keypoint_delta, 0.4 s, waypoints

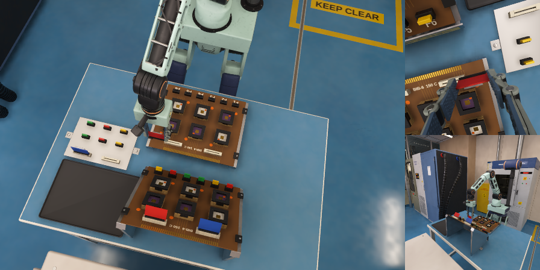R -79 961 420, -1 100 -2, -97 0 22, 55. Base. Camera 1918, 7 91 40, 100 -7 0

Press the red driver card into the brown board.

R551516499494499502511500498 B500500500
